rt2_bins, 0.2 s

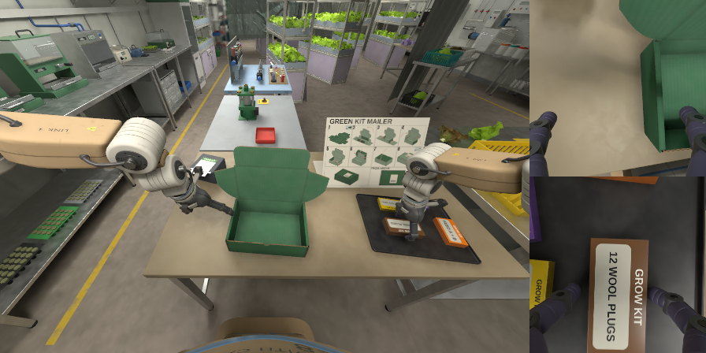R 432 -499 24, -4 -28 -96, -99 14 0, 70, tips 0 -48 146, 0 39 147. L 422 177 129, 27 -11 -96, -9 -99 8, 126, tips 0 74 146, 0 -74 147. Base. Head 0 44. Camera 103 -1 596, 72 0 -70, 0 -100 0

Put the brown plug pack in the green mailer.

0 128 128 128 128 128 128 120 128 128 128 128 126 128 128 128 128 128 128 128 0 128 128 128 128 128 128 128 128 128 128 128
